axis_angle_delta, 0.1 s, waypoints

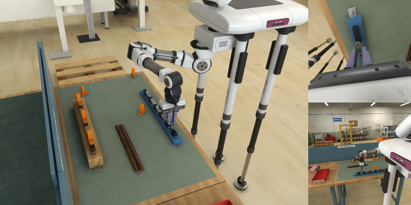R 539 271 934, 0 0 -100, 100 0 0, 17. Base. Camera 997 1178 1738, -31 -76 -57, -93 37 1

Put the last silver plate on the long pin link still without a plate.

position: 0.0 0.0 -1.0; rotation: -0.04 -0.57 0.82 0.3; gripper: 0.0
base: 0.0 0.0 0.0
